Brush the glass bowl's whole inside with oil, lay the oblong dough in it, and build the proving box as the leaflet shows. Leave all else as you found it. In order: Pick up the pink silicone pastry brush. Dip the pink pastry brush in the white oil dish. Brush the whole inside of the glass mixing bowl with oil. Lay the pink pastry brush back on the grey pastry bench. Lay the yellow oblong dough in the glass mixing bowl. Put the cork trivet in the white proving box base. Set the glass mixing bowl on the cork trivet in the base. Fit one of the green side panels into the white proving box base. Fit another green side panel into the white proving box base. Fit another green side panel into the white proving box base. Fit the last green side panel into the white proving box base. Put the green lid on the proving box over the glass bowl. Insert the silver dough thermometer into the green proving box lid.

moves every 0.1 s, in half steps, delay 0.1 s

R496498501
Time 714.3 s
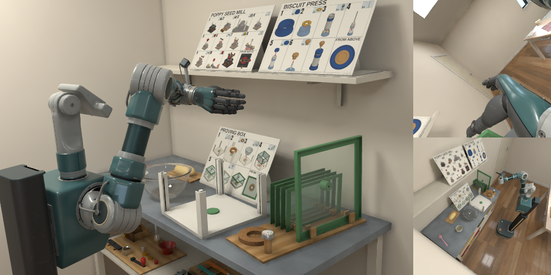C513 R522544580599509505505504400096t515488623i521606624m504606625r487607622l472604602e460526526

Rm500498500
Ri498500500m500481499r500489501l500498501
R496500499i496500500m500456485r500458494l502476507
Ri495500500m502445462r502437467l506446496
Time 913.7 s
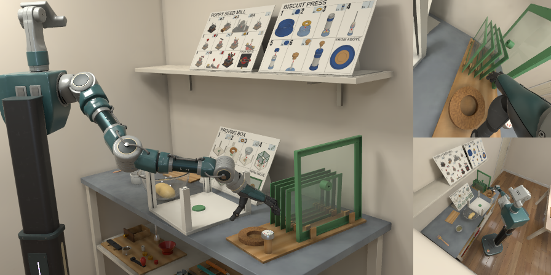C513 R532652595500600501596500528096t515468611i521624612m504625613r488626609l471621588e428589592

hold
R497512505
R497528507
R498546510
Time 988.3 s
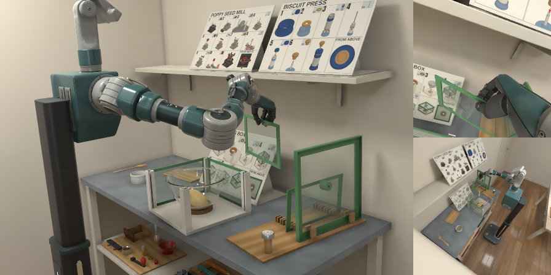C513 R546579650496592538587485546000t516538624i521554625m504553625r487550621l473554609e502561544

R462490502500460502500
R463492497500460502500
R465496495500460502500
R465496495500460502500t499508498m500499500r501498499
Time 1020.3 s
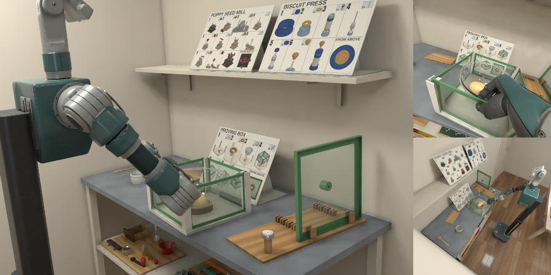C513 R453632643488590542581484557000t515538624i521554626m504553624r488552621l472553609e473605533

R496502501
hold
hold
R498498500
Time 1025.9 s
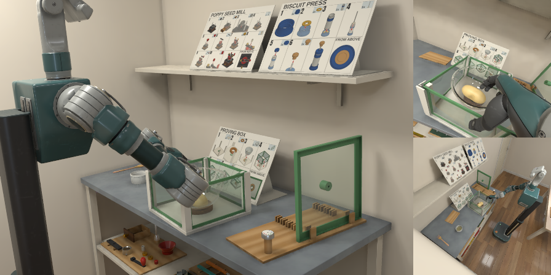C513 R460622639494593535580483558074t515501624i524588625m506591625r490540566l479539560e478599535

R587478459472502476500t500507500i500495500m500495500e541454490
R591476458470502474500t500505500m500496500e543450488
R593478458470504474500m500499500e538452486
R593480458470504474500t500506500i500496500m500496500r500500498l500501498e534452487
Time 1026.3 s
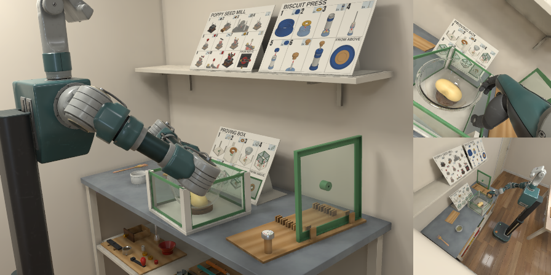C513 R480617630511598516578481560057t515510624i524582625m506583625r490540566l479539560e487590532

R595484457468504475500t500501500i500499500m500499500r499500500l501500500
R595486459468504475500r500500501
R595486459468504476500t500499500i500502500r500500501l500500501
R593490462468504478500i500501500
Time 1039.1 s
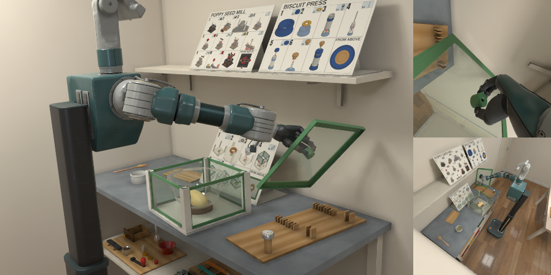C513 R584602617556541428575511565023t515528624i525568625m506564625r490543556l478541551e531562557

R440452529518484528500
R434454532518482528500
R428458535516478528500
R423464538514476526500t502515496i498488497
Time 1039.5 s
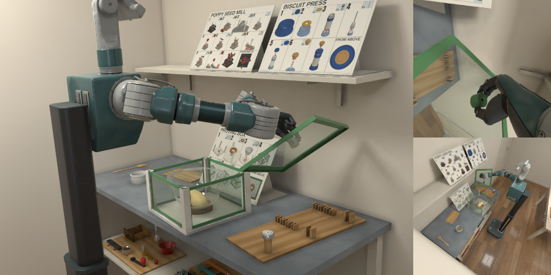C513 R571593624554562442564515575023t515528624i525568625m506564625r490543556l478541551e533558552

R421468538513474522500e502492498
R419474541513472520500e502494498
R417478539511472519500e500498502
R417482539511472517500e499502508
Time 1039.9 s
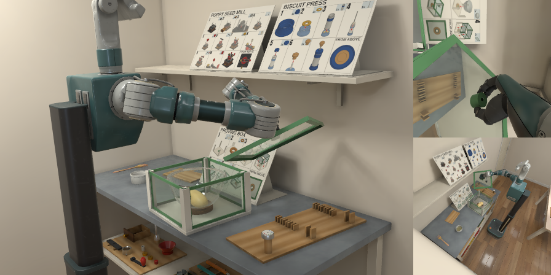C513 R556588633552575459545516588023t516528624i525568625m506564624r490543556l478541551e533557551

R415486541509470517500e499504508
R415492541509470517500m500496499
R415496539509470517500
R416502535509470517500
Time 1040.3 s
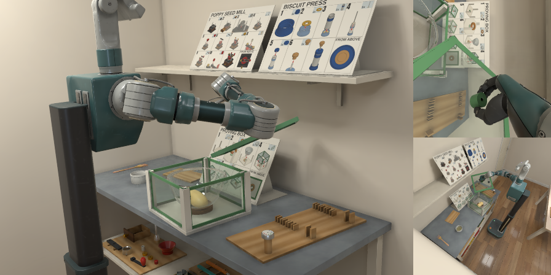C513 R539587642550583475524514596023t516528624i525568625m506564625r490543556l478541551e533558554

R416504535507470517500
R414510535507470517500
R414514533507470517500
R412522532507468519500
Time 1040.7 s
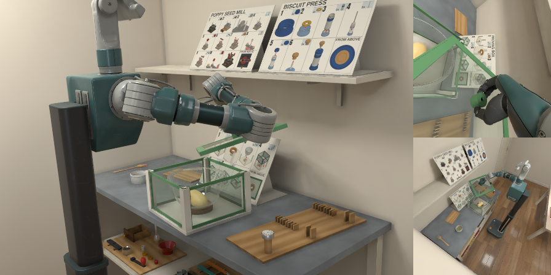C513 R522589650543590490501511599023t515528624i525568625m506564625r490543556l478541551e532561557

R410528532505468521500e488526516
R408532532505468521500e487528518
R408534532505468521500e485530520
R408536532505468521500
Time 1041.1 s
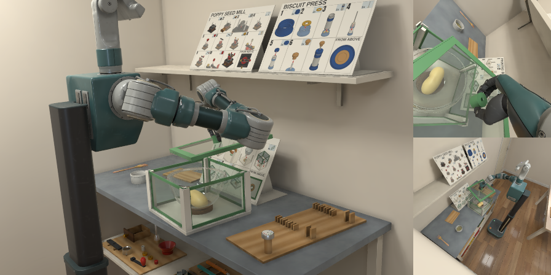C513 R503596657530595502477505597023t515528624i525568625m506564625r490543556l478541551e529567561

R412536532505470521500
R423536528503474520500
R439536521502478516500
R461534512
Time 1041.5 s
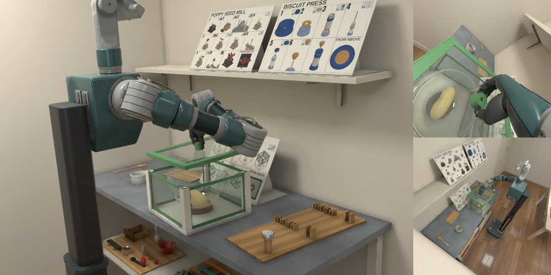C513 R486604664515598509457498590023t515528624i525568625m506564625r490543556l478541551e525574566

R482530503503496504500
R496516499
hold
R498498500
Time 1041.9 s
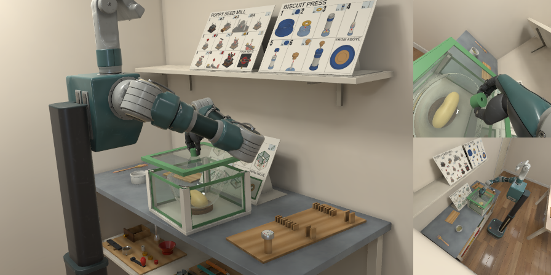C513 R483610665512599511454496589023t515528624i525568625m506564625r490543556l478541551e523579566

hold
hold
hold
R496496501
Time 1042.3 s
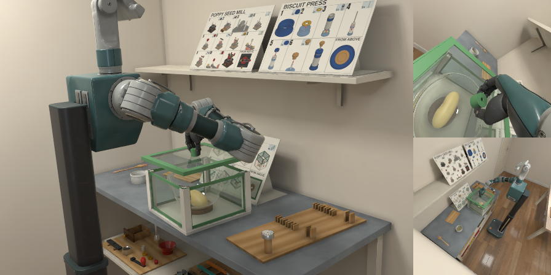C513 R483610665512599511454496589023t515528624i525568625m506564625r490543556l478541551e523579566

hold
R496498501
hold
hold
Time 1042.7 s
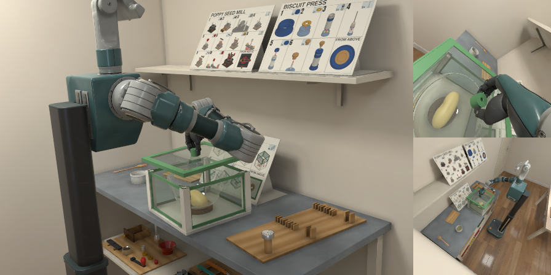C513 R483610665512599511454496589023t515528624i525568625m506564625r490543556l478541551e523579566

hold
R496506499
R498516498500502502500
R500528498499504504500t503516495i497487496
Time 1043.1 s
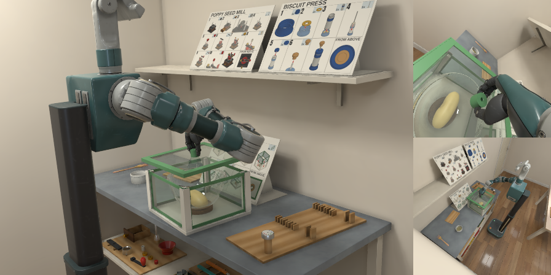C513 R483611665512599511454496589023t515528624i525568625m506564625r490543556l478541551e522579566

R500530498499504504500
R497530496499504504500
R498524498
R498518498500502500500
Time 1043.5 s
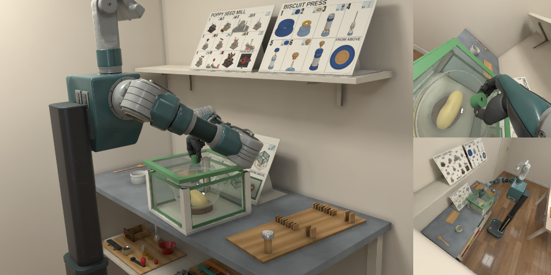C513 R483618664509599510457495590023t516528624i523568625m506563625r490543556l478541551e521582564

R498514500
R496506501
R496500501
hold
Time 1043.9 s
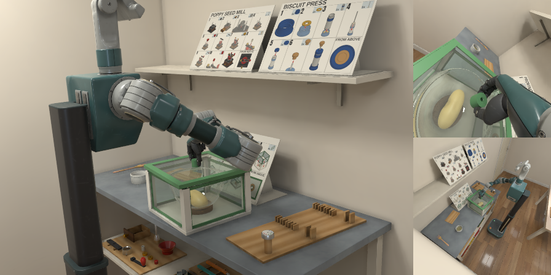C513 R484621664509599510458495590023t516527624i523568625m506563625r490543556l478541551e520584563

Rt500516496m501497499
hold
hold
R496496501500498500500
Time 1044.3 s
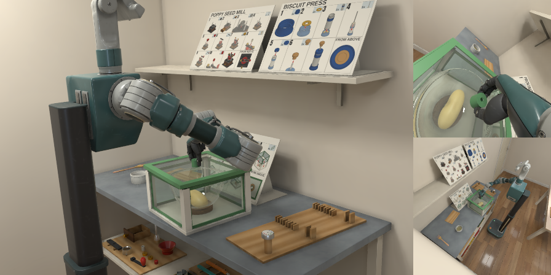C513 R484621664509599510457495590023t515527624i523568625m506563625r490543556l478541551e520584563

R496496501500496500500
R498498500500494500500
R498498500
R498498500498496500500
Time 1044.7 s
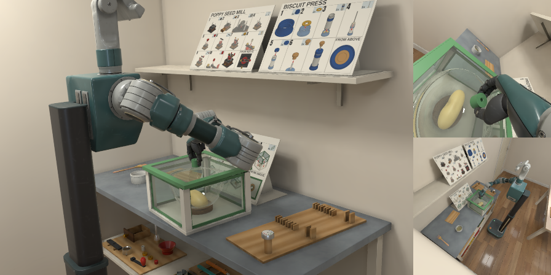C513 R484621664509599510455495589023t514527624i523568625m507563625r490543556l478541551e520584563

R496496501498496498500t503517495i499488497
hold
R496498501500498500500
R496498501
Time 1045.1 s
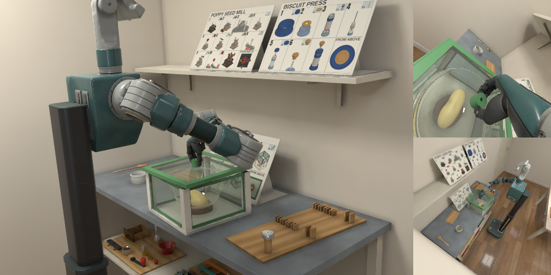C513 R484621664509599509453496588023t515527624i524568625m507564625r490543556l478541551e521583564

hold
hold
hold
hold
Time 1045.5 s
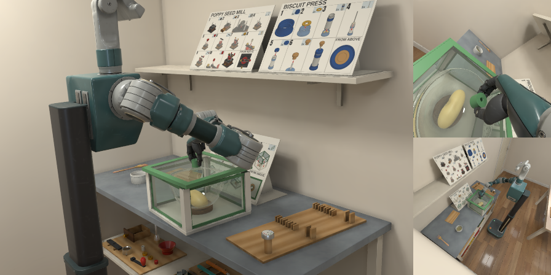C513 R484621664509599510453496588023t515527624i524568625m507564625r490543556l478541551e521583564

R496496501500502500500
hold
R496498499500502500500
R496498499500502500500
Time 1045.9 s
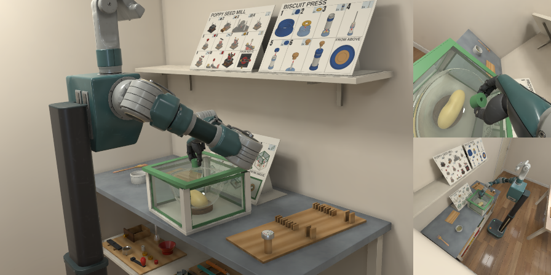C513 R484621664509599509453496588023t515527624i524568625m507564625r490543556l478541551e521583564

hold
R498498500500502502500
hold
R498498500500502500500
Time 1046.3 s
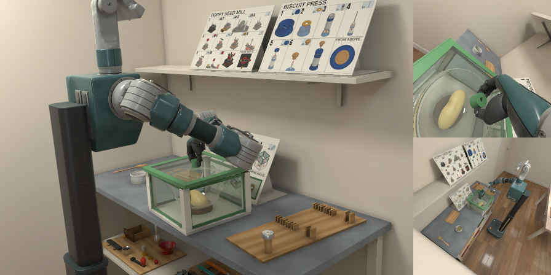C513 R484621664508599509455495589023t515527624i524568625m507564625r490543556l478541551e520584563

R496496501500502500500
R496496501
hold
hold
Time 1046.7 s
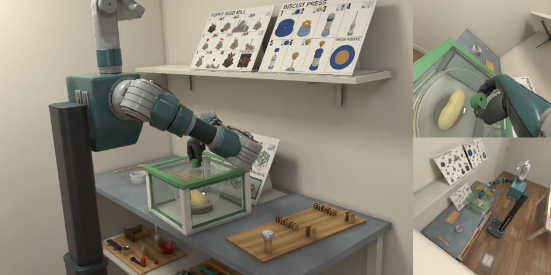C513 R484621664508599509456495589023t515527624i524568626m507564625r490543556l478541551e520584563

hold
hold
R496498501500502500500
hold
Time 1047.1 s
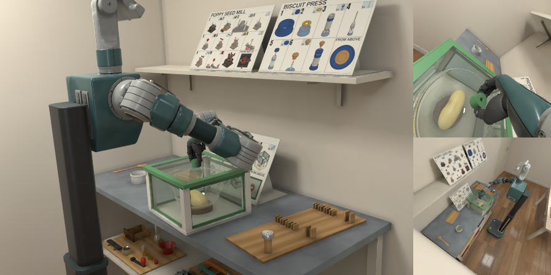C513 R484621664508599509456495589023t515527624i524568625m507564625r490543556l478541551e520584563

R496498499500502500500
hold
R496498501500502500500
R496498501500504500500
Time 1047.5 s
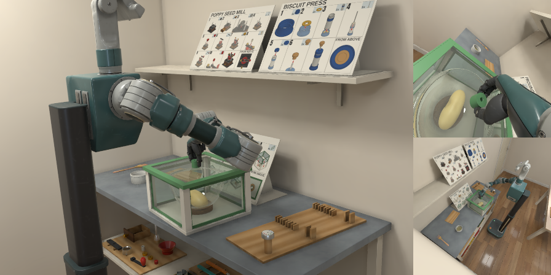C513 R484622664508599509457495590023t515527624i524568626m507564625r490543556l478541551e520584563

hold
hold
R496502501
R496506501t503517495
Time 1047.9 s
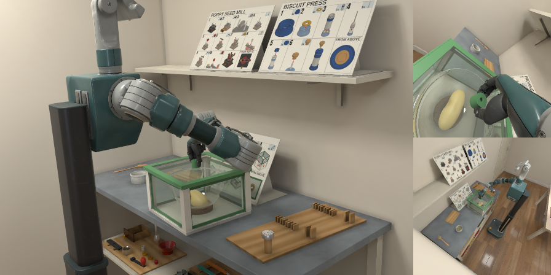C513 R484622664508599509458495591023t515527624i524568626m507564625r490543556l478541551e520585563

R496510501
R498510500
R496510499
R496508499
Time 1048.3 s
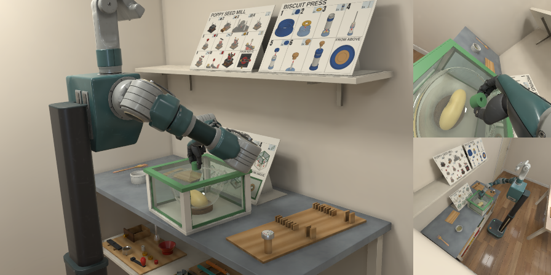C513 R484624664508599509458495591023t515527624i524568626m507564625r490543556l478541551e519586563

R496504501
hold
hold
R498502500t502509498i499494498m500498499
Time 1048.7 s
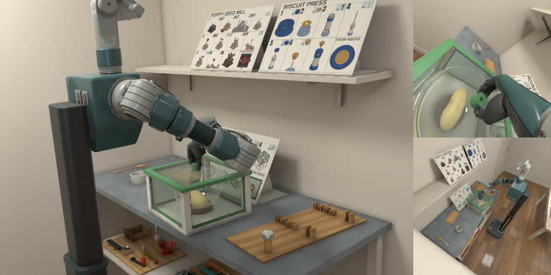C513 R483625664508599509458495591023t515527624i524568626m507564625r490543556l478541551e519586563

Rt500501500i500499500m500499500
Rt500499500i500501500m500501500
Rt500498500i500502500m500502500
Rt500498500i500502500m500503500
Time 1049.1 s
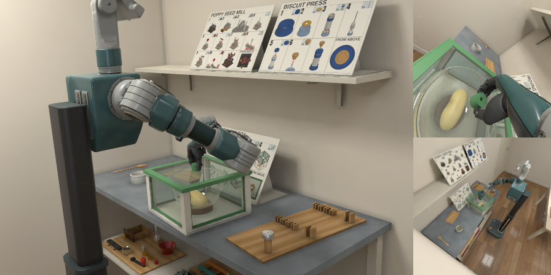C513 R484625664508599509458495591026t515526624i525569626m507564625r490543556l478541551e519586563

Rt500498500i500503500m500503500
Rt500492500i499507500m500510500r500498504l500500502
Rt500488500i499511500m500514500l500499503
Ri499508500r500498507l501498506
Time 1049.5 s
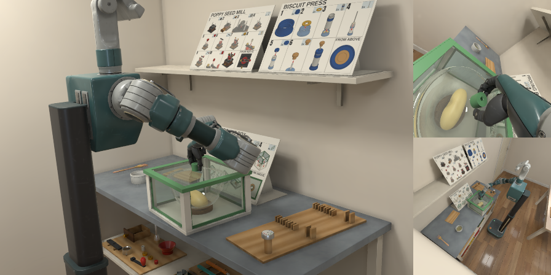C513 R484626664508599509458495591038t515520624i524575626m507572625r490542558l478541552e519586562

hold
Rr500500504l500500503
Rr500500502l500500502
Rr500500502l500500502
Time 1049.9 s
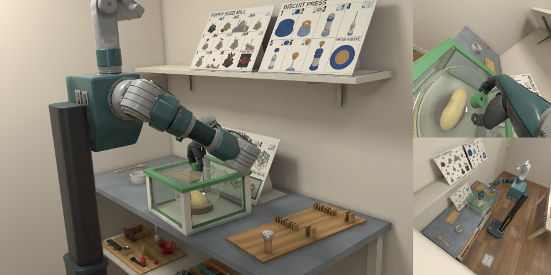C513 R484626664508599509458495591053t515513624i524581626m507581625r490541564l478540557e519586562

hold
hold
R496484501
R498466498t500497500i500503500m500503500
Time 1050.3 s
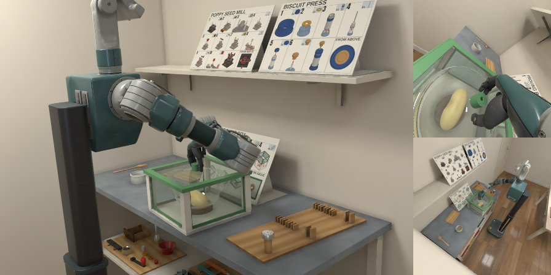C513 R484626664508599509458495591054t515512624i524581626m507581625r490541566l478539559e519586562

R510448486501500506500
R526446470500502514500
R545458449502504526500
R559478433503504536500
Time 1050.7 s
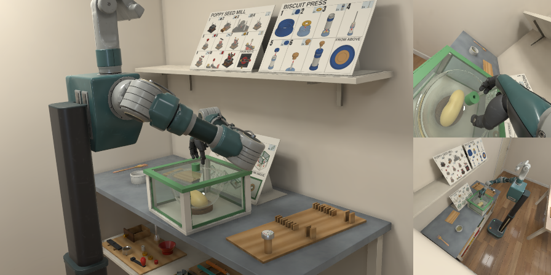C513 R487616660501600510460492591059t515510624i524584626m507584625r490541566l478539559e522583559

R568492417508502537500
R569498409511502535500
R564502403518500528500
R562510402525500518500
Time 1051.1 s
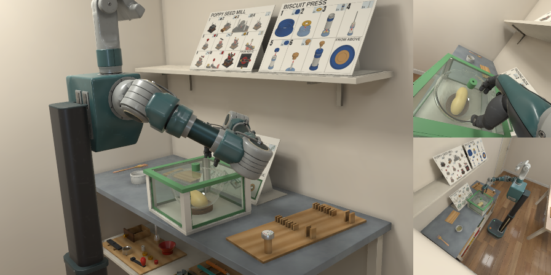C513 R500614643477596517465476591059t515510624i524584626m507584625r490541566l478539559e524582536

R557516398530500510500e463494376
R553522397531498503500e456492385
R551524397526496498500e457490403
R550526399518496495500e462484421
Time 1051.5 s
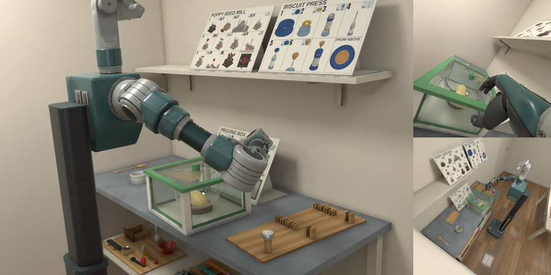C513 R512616622471589536467455583059t515510624i524584626m507584625r490541566l478539559e517580511

R548526402505496491500e474470435
R546528402492494487500
R544528402481494481500
R544528404472494478500
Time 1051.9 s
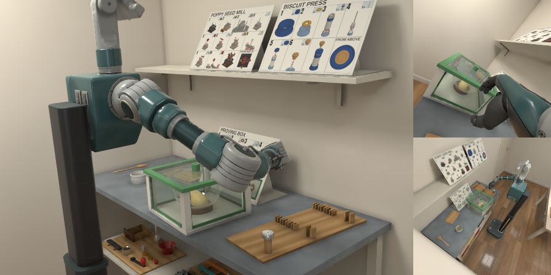C513 R523622601476590537460457581059t515510624i524584626m507584625r490541566l478539559e511575496

R543526407468492478500
R543526407466492479500
R543528407466494477500
R541534411468494476500
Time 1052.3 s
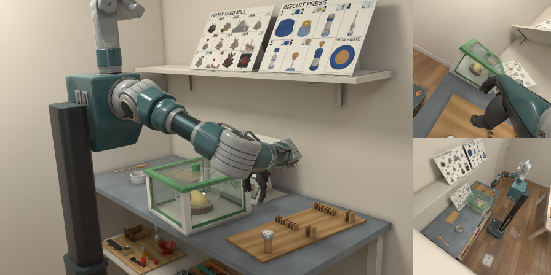C513 R533628580490598515452482586059t515510624i524584626m507584625r490541566l478539559e510565490

R528550433475496484500
R514562461485498492500
R504558487493498497500
R500542498
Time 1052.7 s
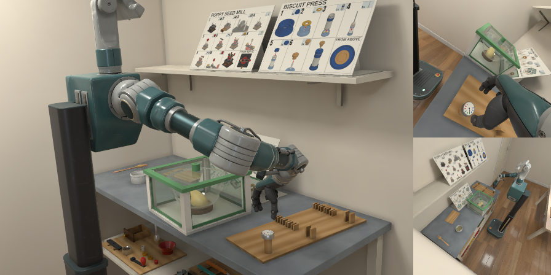C513 R539639567499600500448499586059t515510624i524584626m507584625r490541566l478539559e510562488

R496520501500500498500e503504504
R496506501
hold
hold
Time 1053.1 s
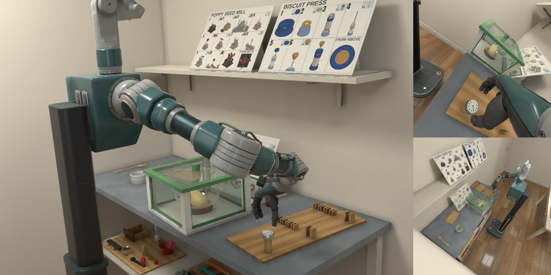C513 R539643567500600500448500586059t515510624i524584626m507584625r490541566l478539559e510564489

R498510502
R498526502
R498540502
R501546504
